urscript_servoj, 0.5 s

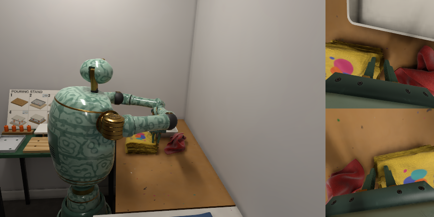R joints 95 7 -100 76 -114 93 158, 497 13 89, -7 4 -100, -89 45 8, 24. L joints 85 20 -83 68 117 -112 -35, 567 135 86, -9 2 -100, 87 -48 -9, 24. Torso joints 301. Base. Camera -396 -1235 878, 56 75 -34, 81 -58 7
servoj([1.6562, 0.1178, -1.7517, 1.3289, -1.9958, 1.6286, 2.7596]) # right
rq_move(198) # right
servoj([1.4850, 0.3551, -1.4430, 1.1912, 2.0413, -1.9609, -0.6043]) # left
rq_move(199) # left
set_torso([0.301])
set_base([0.000, 0.000, 0.0000])

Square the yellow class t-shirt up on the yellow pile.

servoj([1.7047, 0.1070, -1.8066, 1.4166, -2.1181, 1.6150, 2.8919]) # right
rq_move(181) # right
servoj([1.4430, 0.4437, -1.3863, 1.3539, 1.8685, -1.8028, -0.6237]) # left
rq_move(180) # left
